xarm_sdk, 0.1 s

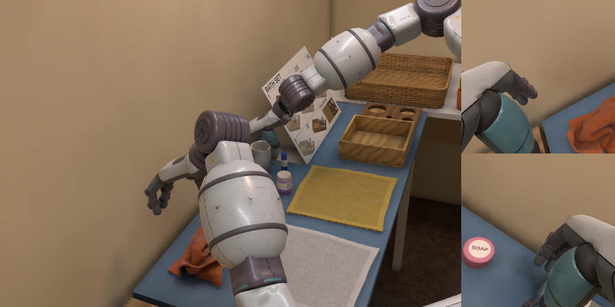R 854 -296 886, -1 0 -100, 100 0 -1, 57, tips 22 19 154, 30 97 155, 6 97 154. L 837 185 1034, 0 0 -100, -100 0 0, 119, tips 22 14 152, 30 -130 154, 6 -130 154. Camera 343 943 1693, 38 -77 -50, -91 -40 -8
right.set_servo_cartesian([854.4, -296.1, 885.6, -179.6, -0.3, 90.0])
right.set_gripper_position(409)
right.move_thumb(21.7, 19.2, 153.7)
right.move_index(29.7, 96.8, 154.6)
right.move_middle(5.9, 97.1, 154.4)
left.set_servo_cartesian([837.4, 185.4, 1033.9, 179.9, 0.0, -90.0])
left.set_gripper_position(850)
left.move_thumb(21.5, 13.6, 151.9)
left.move_index(29.9, -129.6, 153.6)
left.move_middle(5.8, -130.1, 154.5)

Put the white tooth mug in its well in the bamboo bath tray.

right.set_servo_cartesian([855.1, -296.7, 913.6, -179.6, -0.3, 90.0])
right.set_gripper_position(547)
right.move_thumb(21.7, 8.2, 153.7)
right.move_index(29.7, 107.8, 154.6)
right.move_middle(5.9, 108.1, 154.4)
left.set_servo_cartesian([837.2, 185.5, 1034.0, 180.0, 0.0, -90.0])
